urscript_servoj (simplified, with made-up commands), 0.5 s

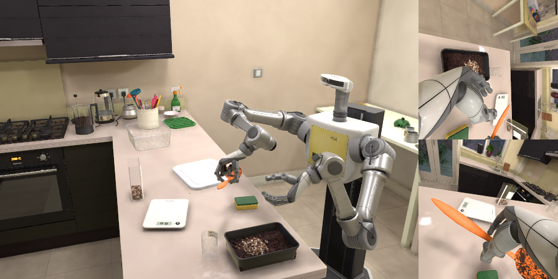R joints 100 41 -84 108 66 -98 140, 691 -46 138, 21 16 -96, 66 -75 2, 9, tips 17 34 122, 18 69 123, 7 49 67, -11 47 60. L joints 42 26 2 126 45 -98 143, 682 186 219, 53 -85 -5, -53 -37 76, 38, tips 14 -24 134, 25 -78 135, 7 -78 135, -12 -79 132. Torso joints 642. Base. Camera 1443 986 791, -51 -79 -34, -84 55 -2
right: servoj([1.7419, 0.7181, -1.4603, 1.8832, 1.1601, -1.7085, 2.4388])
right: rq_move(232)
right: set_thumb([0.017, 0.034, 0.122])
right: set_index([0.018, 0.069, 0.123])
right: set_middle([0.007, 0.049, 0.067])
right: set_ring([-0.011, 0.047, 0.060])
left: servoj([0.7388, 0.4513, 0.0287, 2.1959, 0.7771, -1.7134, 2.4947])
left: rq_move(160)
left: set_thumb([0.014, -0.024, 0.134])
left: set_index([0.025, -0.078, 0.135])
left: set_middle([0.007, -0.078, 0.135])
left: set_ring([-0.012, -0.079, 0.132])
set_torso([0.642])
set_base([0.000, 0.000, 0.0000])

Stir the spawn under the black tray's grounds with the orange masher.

right: servoj([1.8058, 0.7015, -1.3890, 2.0629, 1.2209, -1.8212, 2.7603])
right: rq_move(255)
right: set_thumb([0.018, 0.045, 0.119])
right: set_index([0.020, 0.058, 0.118])
right: set_middle([0.007, 0.048, 0.067])
left: servoj([0.7779, 0.2367, -0.1412, 2.3269, 0.5500, -1.8713, 2.9058])
left: set_thumb([0.014, -0.023, 0.134])
set_base([0.000, 0.000, 0.0003])
